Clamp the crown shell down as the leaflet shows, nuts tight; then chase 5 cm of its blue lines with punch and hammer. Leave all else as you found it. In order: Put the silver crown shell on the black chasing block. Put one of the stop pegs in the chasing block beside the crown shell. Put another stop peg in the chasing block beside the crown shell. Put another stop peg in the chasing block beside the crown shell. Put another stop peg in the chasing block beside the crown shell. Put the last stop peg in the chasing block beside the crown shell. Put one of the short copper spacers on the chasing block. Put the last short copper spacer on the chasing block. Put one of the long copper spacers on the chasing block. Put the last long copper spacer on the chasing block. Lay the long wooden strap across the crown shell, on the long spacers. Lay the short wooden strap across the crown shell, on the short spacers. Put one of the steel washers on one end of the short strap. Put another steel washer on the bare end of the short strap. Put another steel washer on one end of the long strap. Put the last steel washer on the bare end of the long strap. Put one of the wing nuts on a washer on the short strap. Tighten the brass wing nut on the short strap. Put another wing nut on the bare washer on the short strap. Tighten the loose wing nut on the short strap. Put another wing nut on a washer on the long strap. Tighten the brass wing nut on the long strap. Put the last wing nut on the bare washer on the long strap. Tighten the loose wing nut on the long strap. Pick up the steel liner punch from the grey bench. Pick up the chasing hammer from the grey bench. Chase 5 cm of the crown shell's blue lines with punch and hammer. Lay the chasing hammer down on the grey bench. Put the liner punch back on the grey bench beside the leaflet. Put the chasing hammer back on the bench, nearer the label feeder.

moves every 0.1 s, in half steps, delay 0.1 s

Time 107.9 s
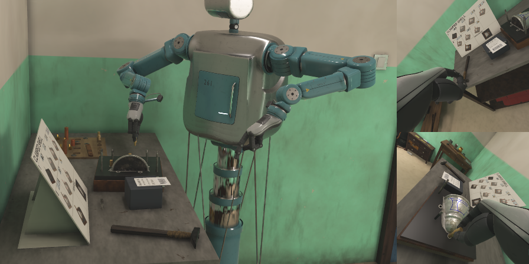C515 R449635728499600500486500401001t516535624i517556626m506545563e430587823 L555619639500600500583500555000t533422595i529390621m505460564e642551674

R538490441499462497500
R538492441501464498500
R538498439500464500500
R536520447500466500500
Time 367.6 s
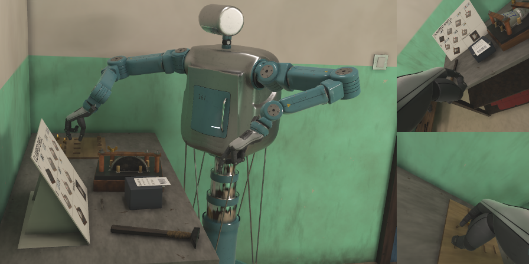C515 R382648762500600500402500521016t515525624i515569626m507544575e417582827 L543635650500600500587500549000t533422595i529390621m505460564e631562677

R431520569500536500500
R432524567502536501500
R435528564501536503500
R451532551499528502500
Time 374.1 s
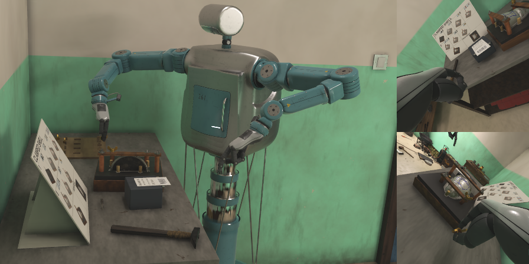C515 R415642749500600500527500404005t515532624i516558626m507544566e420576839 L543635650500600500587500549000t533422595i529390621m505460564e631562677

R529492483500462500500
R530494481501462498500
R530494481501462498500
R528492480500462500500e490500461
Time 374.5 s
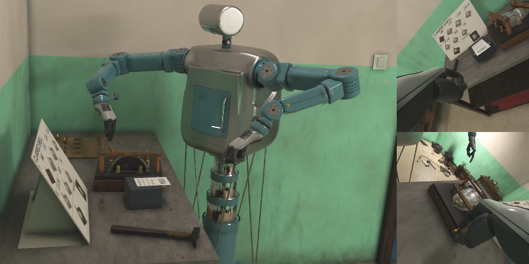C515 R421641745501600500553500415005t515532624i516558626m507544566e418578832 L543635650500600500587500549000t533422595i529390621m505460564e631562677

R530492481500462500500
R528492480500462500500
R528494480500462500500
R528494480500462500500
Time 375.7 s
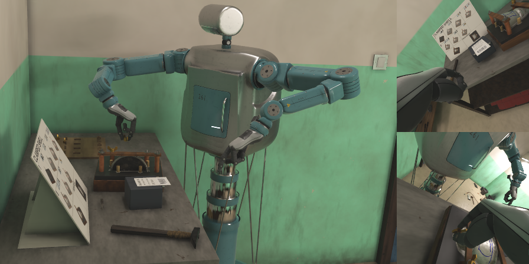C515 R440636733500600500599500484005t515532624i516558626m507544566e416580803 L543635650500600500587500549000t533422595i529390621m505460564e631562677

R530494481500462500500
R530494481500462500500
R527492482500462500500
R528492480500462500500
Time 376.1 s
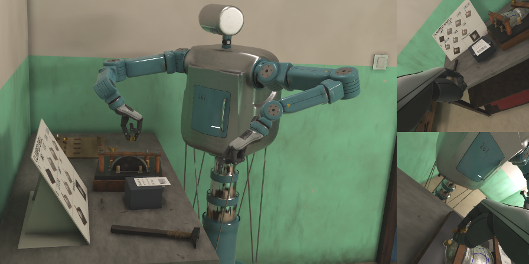C515 R446635729500600500600499509005t515532624i516558626m507544566e418580791 L543635650500600500587500549000t533422595i529390621m505460564e631562677

R530492481500462500500
R530494481501462503500
R530494481499462502500e522490448
R530494481500462500500e524488449
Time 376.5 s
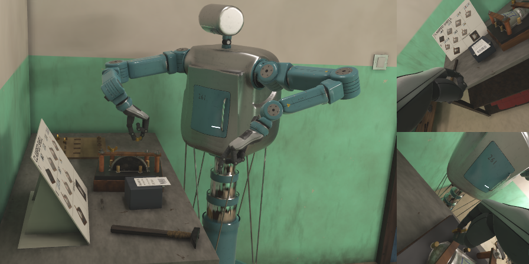C515 R452633725501600500593499537005t515532624i516558626m507544566e422580780 L543635650500600500587500549000t533422595i529390621m505460564e631562677

R527494482500464500500
R527496482500464500500
R522506485500470500500
R514524490500482500500
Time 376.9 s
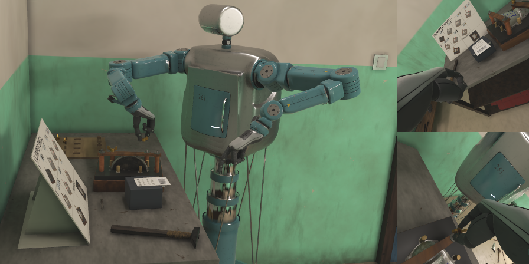C515 R459632721500600500577500563005t515532624i516558626m507544566e428578770 L543635650500600500587500549000t533422595i529390621m505460564e631562677

R508528496500492500500
R502516501
hold
R500500500
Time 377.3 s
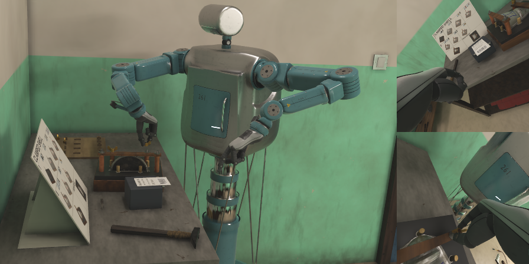C515 R461636720500600501571500570005t515532624i516558626m507544566e431580767 L543635650500600500587500549000t533422595i529390621m505460564e631562677

hold
hold
R502504501
R504508499503500499500
R504510499503500497500
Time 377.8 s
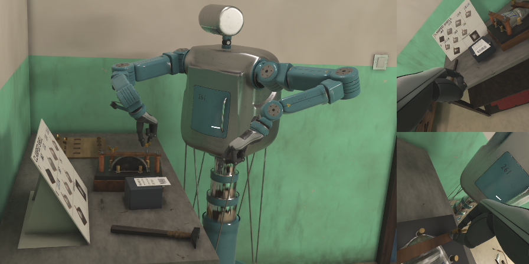C515 R461637720500600500572500570005t515532624i516558626m507544566e431580767 L543635650500600500587500549000t533422595i529390621m505460564e631562677

R504510499503500497500
R504510501
R502508501
R500504500
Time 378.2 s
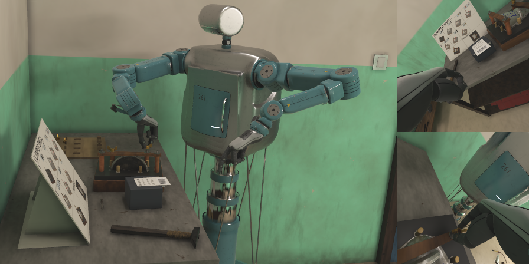C515 R462639720502600503571497570005t515532624i516558626m507544566e432582766 L543635650500600500587500549000t533422595i529390621m505460564e631562677

R500504500
R500504500
R500504500
R500506500
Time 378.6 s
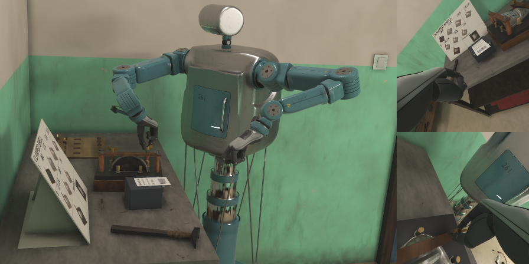C515 R462640720502600502571497570005t515532624i516558626m507544566e432583766 L543635650500600500587500549000t533422595i529390621m505460564e631562677

R500508500
R500508500
hold
hold
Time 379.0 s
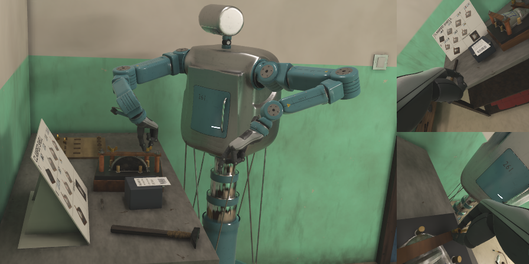C515 R462641720502600502571497570005t515532624i516558626m507544566e432583766 L543635650500600500587500549000t533422595i529390621m505460564e631562677

Rt501504499i500496498m500500501
R498502499t500501500i500498500
Rt500499500i500501500m500500499
Ri500501500m500500499
Rt500498500i500501500
Rt500497500i500502500
Rt500495500i499506499m500500501
Rt500490500i499512499m500500502
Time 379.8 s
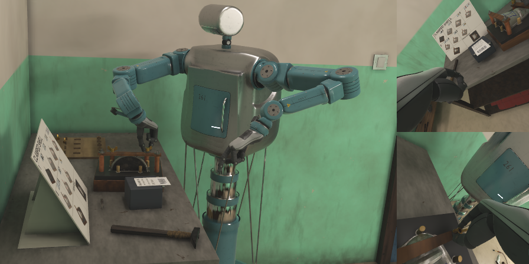C515 R462642720502600502571497570008t515529624i516560626m507544566e432584766 L543635650500600500587500549000t533422595i529390621m505460564e631562677

Rt500491500i499512499m499501504
Rt500495500
Rt500499500i500502500m500500502
Rm500500502
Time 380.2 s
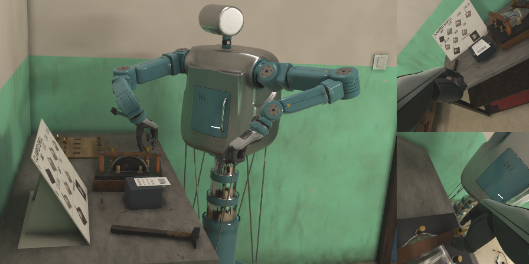C515 R462642720502600502571497570023t515521624i515572625m506545569e432584766 L543635650500600500587500549000t533422595i529390621m505460564e631562677

Rm500500502
Rm500500502
R500498500
R499494497m500500501
R497488497497500501500m500500501
R493490495
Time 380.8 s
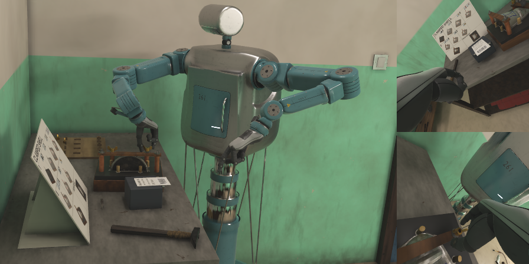C515 R462641720502600502572497570024t515520624i515573625m506545572e432583766 L543635650500600500587500549000t533422595i529390621m505460564e631562677

R491496495497500503500m500499501
R493500495
Rm500499501
hold
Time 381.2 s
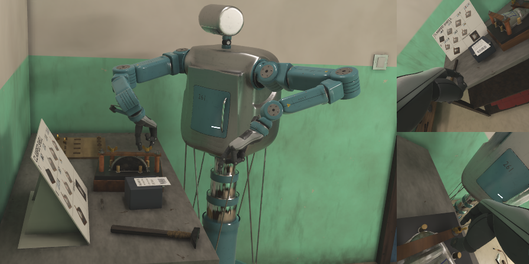C515 R460640719500600500571500570023t515520624i515573625m506544573e432582766 L543635650500600500587500549000t533422595i529390621m505460564e631562677

Rm500500501
hold
R504500495
R510498484500504500500
R509498475500506500500
R501498473500508500500
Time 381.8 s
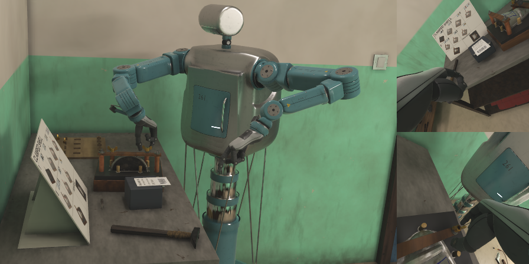C515 R461640717500600500572500569023t515520624i515573625m506544574e433582765 L543635650500600500587500549000t533422595i529390621m505460564e631562677

R490500473500508500500e515492480
R481500476500508500500
R474500483500508500500
R470500494500508500500i500496500
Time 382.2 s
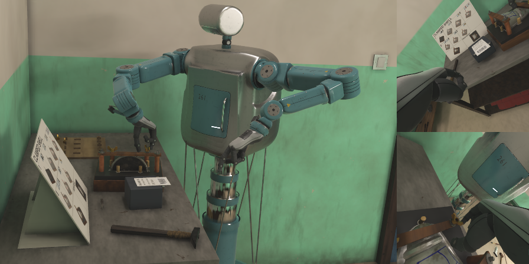C515 R459640712500600501576499565024t515520624i515576626m506544574e436581761 L543635650500600500587500549000t533422595i529390621m505460564e631562677

R468502506499508502500
R469502515499506502500i501494499
R477502524500506500500
R485502531500508500500i501494499
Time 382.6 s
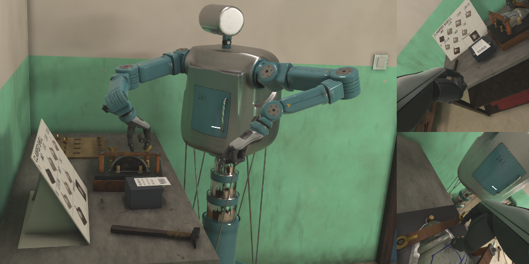C515 R454640712500600501579500561024t515520624i514575626m506544574e435581762 L543635650500600500587500549000t533422595i529390621m505460564e631562677

R494502536500508500500
R505502534500506500500i501499500
R518502527500506500500
R525500519500506500500i500503501e487498519
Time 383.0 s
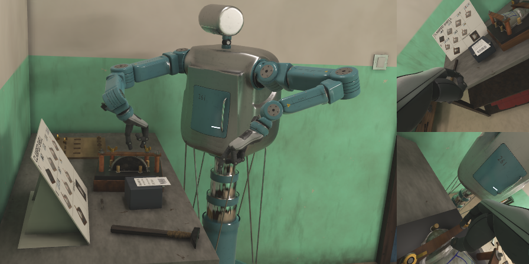C515 R452640718500600500583500556020t515520624i515568624m506544574e429582770 L543635650500600500587500549000t533422595i529390621m505460564e631562677

R528500510503506499500i500505501e495498509
R530500500501508498500i500506501
R529502489500508500500i499507501
R520500479500508500500i499507501
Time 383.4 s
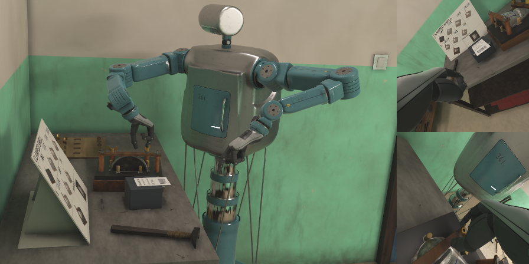C515 R458640721500600501586499552021t515521624i516568625m506544574e427582772 L543635650500600500587500549000t533422595i529390621m505460564e631562677

R512500472500508500500i499506501
R502500469500508500500i499504500
R491500471500508500500i499502500
R483500477498506499500i499499500
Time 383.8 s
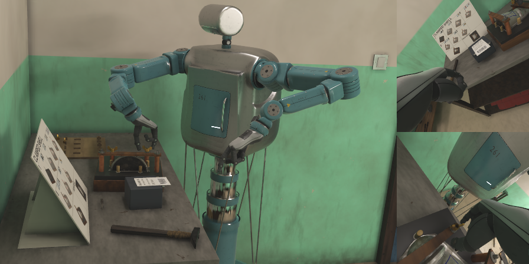C515 R460640716500600501588499547024t515521624i516576626m506544574e430583769 L543635650500600500587500549000t533422595i529390621m505460564e631562677

R474500484498506499500i499497500
R470500494500508500500i499496499
R469502504499508502500i500494499
R469502515499508502500i500493499
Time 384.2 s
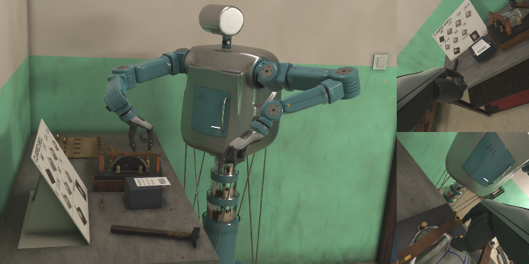C515 R456640712501600501591499542026t515520624i514579626m506544574e431583767 L543635650500600500587500549000t533422595i529390621m505460564e631562677

R475500523500508500500i501492499e479494529
R485500531500508500500i501492499
R494500534502508501500i502493500
R505502534502506501500i501495500
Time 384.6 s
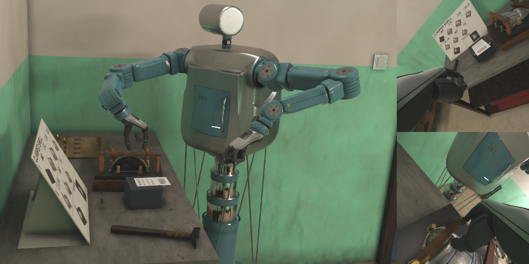C515 R451640715501600500593499537024t515520624i514575625m506544574e427582773 L543635650500600500587500549000t533422595i529390621m505460564e631562677

R515502529500506500500i501499500
R524502521500506500500
R530502512501506498500i500503501
R530502500501508498500i500505501
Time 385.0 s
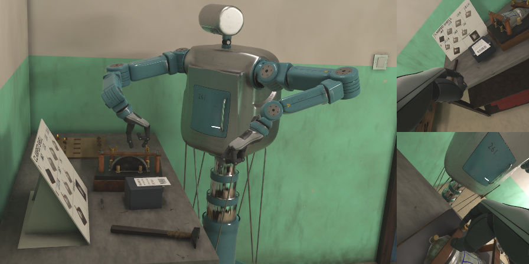C515 R454640722500600500595500532020t515520624i516566624m506544574e424583779 L543635650500600500587500549000t533422595i529390621m505460564e631562677

R527500488500508500500i500507501
R522500480500506500500i500508501
R516500474500506500500i499507501
R504500470500508500500i499506501
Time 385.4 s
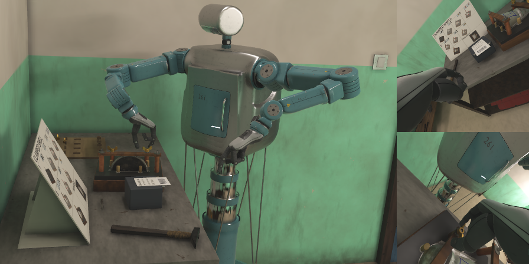C515 R459640721500600501596499527021t515521624i516569625m506544574e424584778 L543635650500600500587500549000t533422595i529390621m505460564e631562677

R493500470500508500500e508492482
R481500476498508499500i499502500
R474500483497508501500i499500500
R470500494500508500500i499498499
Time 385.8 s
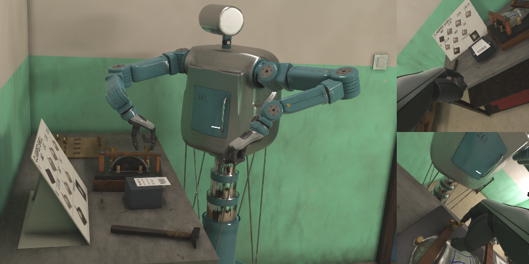C515 R458640715501600501598499522025t515521624i516577626m506544574e426583774 L543635650500600500587500549000t533422595i529390621m505460564e631562677

R469500504500508500500i499496499
R470500513500508500500i499494499
R478500522499508502500i500492500
R485500531500508500500i501491500
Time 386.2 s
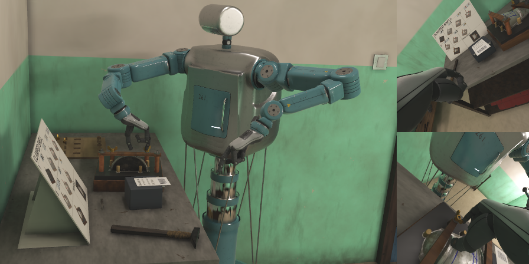C515 R452640715501600500599499516026t515520624i514579625m506544574e425583776 L543635650500600500587500549000t533422595i529390621m505460564e631562677

R494500534500506500500i502491499
R505502534502506501500i502492499
R515502529502506501500
R524502521500506500500
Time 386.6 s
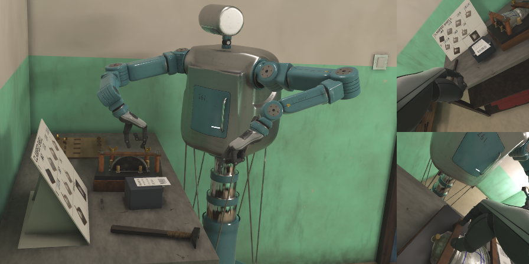C515 R451640721500600500599500510021t515520624i515569625m506544574e421583784 L543635650500600500587500549000t533422595i529390621m505460564e631562677

R530500512500508500500i500502500
R531500502501508498500i500504501e499496504
R529502491501506498500i500506501
R524502481500506500500i500507501
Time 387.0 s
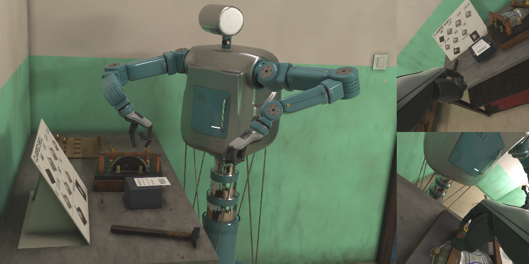C515 R456640724500600501600500504019t515521624i516566624m506544574e420583787 L543635650500600500587500549000t533422595i529390621m505460564e631562677

R516502474500508500500i499508501
R504500470500508500500i499507501
R493498472500508500500i499506501
R483498475498508499500
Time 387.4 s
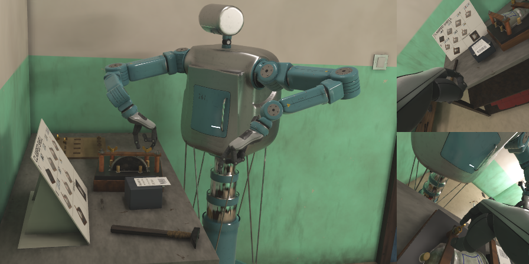C515 R460640719501600501600499499023t515521624i516573625m506544574e422584784 L543635650500600500587500549000t533422595i529390621m505460564e631562677

R477500481498508499500i499501500
R471502492500508500500
R470500502499508502500i499497499
R470500513499508502500i499495499
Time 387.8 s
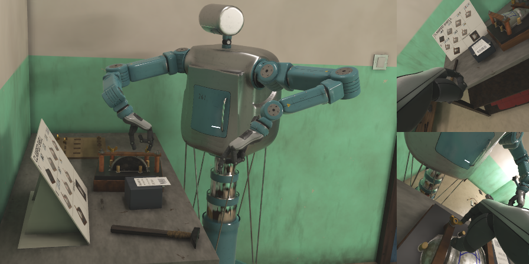C515 R455640716501600501600499494025t515521624i515578626m506544574e422584782 L543635650500600500587500549000t533422595i529390621m505460564e631562677

R478500522500508500500i500494499
R486502529500506500500i500493500
R494502534500506500500i501492500
R505500535500508500500e485492537
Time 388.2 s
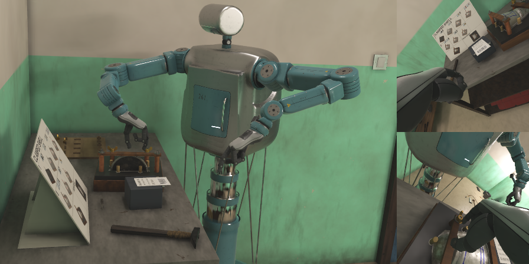C515 R451640719501600500599499489025t515520624i513577625m506544574e420584788 L543635650500600500587500549000t533422595i529390621m505460564e631562677

R515500531502508501500i502493499
R524502523503506499500i502495499
R531502513501506498500i501499500
R533502503500506500500i500502501
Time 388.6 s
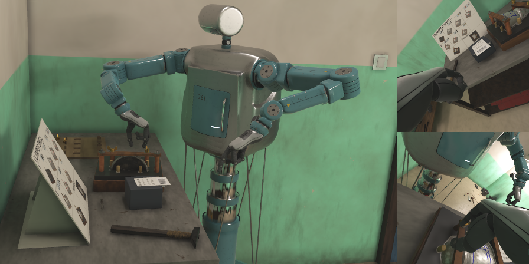C515 R452640724500600500599500483021t515520624i515569625m506544574e418583794 L543635650500600500587500549000t533422595i529390621m505460564e631562677

R530502493500506500500i500504501
R525502483500506500500i500506501
R515502476500506500500i500507501
R504500472500508500500i499508501
